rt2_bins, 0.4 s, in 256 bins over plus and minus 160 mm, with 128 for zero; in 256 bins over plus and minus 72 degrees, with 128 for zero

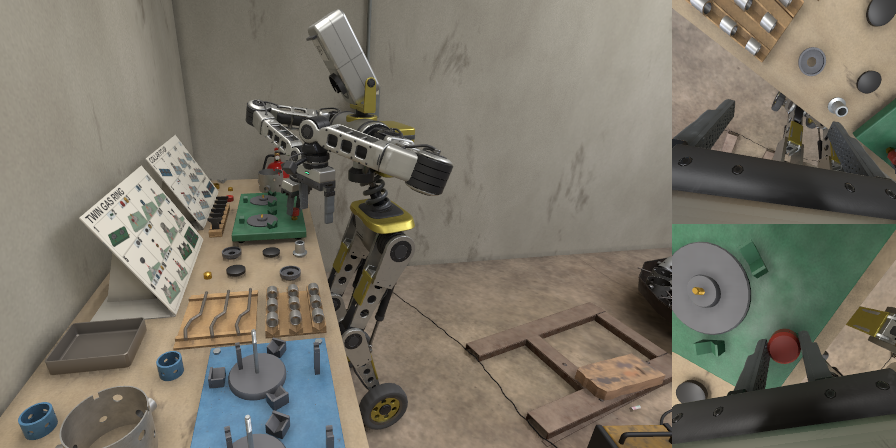R 270 -40 76, 12 -17 -98, -82 -57 0, 35. L 290 310 205, 0 0 -100, 27 -96 0, 110. Base. Camera 546 1205 571, -30 -87 -40, -95 33 1

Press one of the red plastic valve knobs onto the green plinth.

0 128 128 120 128 128 128 255 128 128 128 128 128 128 0 128 128 128
